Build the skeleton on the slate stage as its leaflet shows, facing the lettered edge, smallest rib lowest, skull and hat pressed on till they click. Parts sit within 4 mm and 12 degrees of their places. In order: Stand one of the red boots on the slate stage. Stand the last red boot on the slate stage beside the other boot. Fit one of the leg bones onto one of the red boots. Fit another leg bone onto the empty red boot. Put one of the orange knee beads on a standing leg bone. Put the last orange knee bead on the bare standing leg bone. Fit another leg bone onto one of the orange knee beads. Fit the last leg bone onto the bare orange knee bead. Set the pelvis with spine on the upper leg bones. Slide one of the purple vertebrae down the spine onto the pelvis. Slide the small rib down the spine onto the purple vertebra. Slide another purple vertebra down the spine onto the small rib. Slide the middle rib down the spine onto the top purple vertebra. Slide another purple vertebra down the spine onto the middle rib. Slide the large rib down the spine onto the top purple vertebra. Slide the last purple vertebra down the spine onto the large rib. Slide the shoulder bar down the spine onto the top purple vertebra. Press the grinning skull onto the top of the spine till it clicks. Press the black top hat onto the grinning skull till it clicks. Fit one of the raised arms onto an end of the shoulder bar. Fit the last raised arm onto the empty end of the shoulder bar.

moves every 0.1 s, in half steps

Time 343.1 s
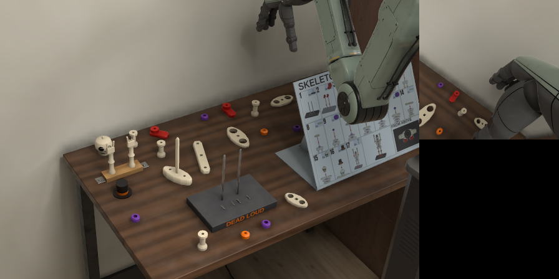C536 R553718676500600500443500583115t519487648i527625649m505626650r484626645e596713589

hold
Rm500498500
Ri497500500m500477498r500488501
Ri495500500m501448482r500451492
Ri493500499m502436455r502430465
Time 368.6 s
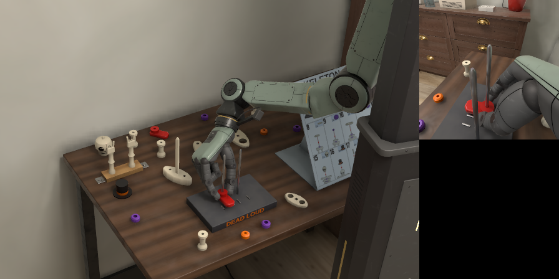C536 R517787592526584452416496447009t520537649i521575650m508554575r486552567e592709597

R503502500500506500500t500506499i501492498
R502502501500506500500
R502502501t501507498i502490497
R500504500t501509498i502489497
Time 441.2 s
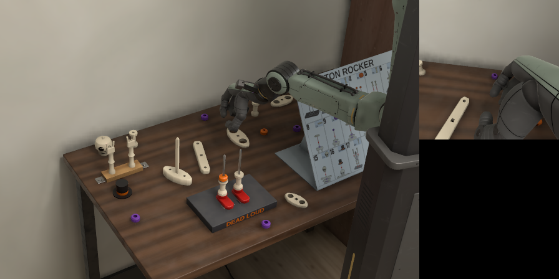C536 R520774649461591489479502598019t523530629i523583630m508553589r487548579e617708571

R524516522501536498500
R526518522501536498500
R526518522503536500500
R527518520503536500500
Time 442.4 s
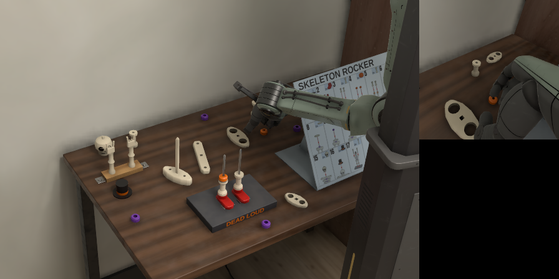C536 R543786664467591524559501580019t523530629i523583630m508553589r487548579e613709575

R545518520501526498500
R531518518501518498500
R519516514500512497500
hold
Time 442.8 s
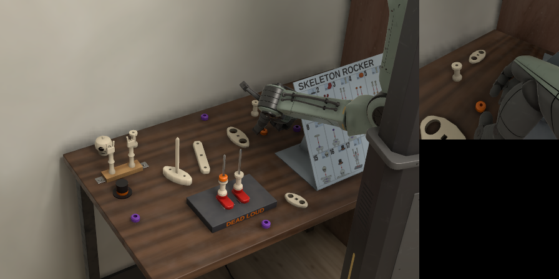C536 R551790669471591529571500571019t523530629i523583630m508553589r487548579e610709576

R502502501500502500500
hold
hold
R497510510
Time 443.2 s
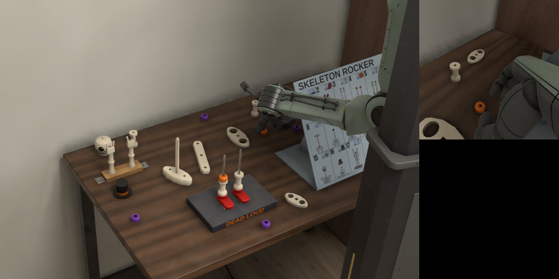C536 R551790669472591529571500570019t523530629i523583630m508553589r487548579e610709576

R494522522
R494530525
R496534519
R497530510
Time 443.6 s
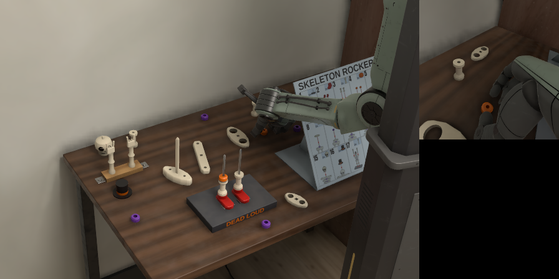C536 R550797673472591529571500570019t523530629i523583630m508553589r487548579e605709581

R500524503
R500514500
hold
hold
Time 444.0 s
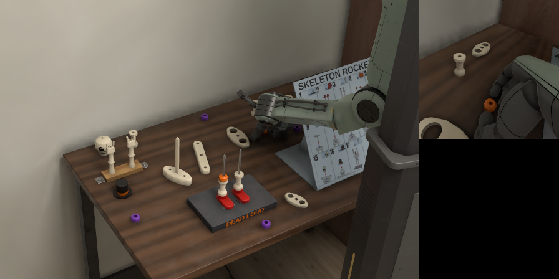C536 R550800674472591529571500570019t523530629i523583630m508553589r487548579e603709582

hold
R500502500t500502500i500499500
Rt499505500i500495500
R499502502
Ri501495500
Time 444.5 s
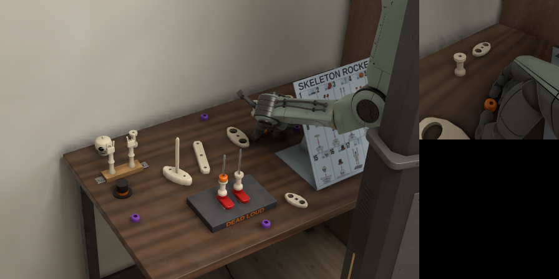C536 R549800674472591529571500570013t522533628i523579630m508553589r487548579e603709582

Rt500502500i501495500
hold
Rt500502500i500495500
Rt500503500i500495500
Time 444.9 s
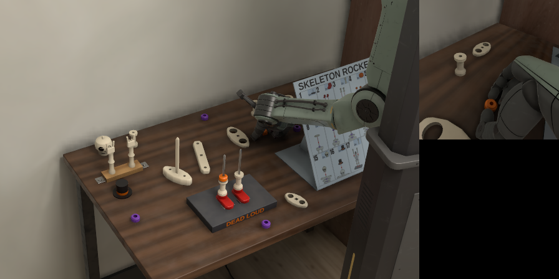C536 R549800674472591529571500570009t522535628i524574630m508553589r487548579e603709582

Rt500499500i499500500
Rt500501499i500499499m500500499r500500499
Rt500503499i501497498m500500496r500500496
hold
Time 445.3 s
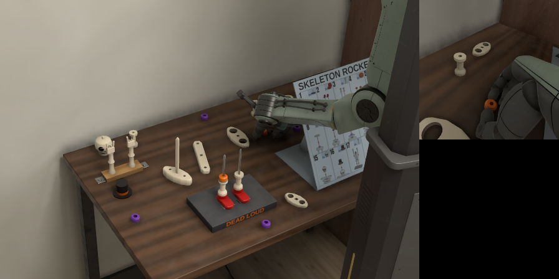C536 R550800674472591529571500570008t523536628i524573630m508553588r487548578e603709582

R500498500m500500496r500500496
R500486500m500500496r500500497
R498470499t500501500i500498500m500500496r500500497
R493464485500496500500m500500497r500501498
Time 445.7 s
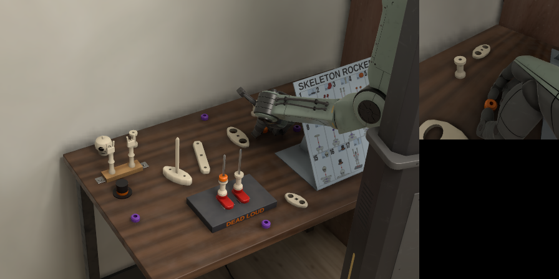C536 R550797674472591529571500570007t523536629i524573630m508553582r487548573e604709581

R484464468501494498500i500498499m500500499
R474454447501490498500t500501499
R467442434501488498500t500502499i501497498
R467438426501486498500i501496499m500500499
